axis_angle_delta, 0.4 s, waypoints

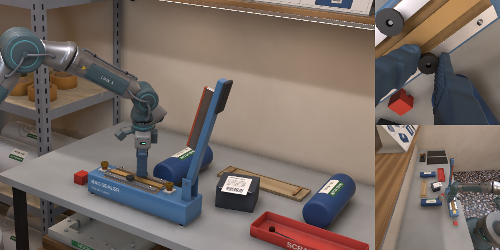R 447 -414 94, 11 5 -99, 92 38 12, 22. Base. Camera -1101 -1032 854, 90 28 -34, 31 -95 4

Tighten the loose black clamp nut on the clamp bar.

position: 0.1 -0.9 0.0; rotation: -0.01 0.00 -1.00 43.4; gripper: 0.0
base: 0.0 0.0 0.0
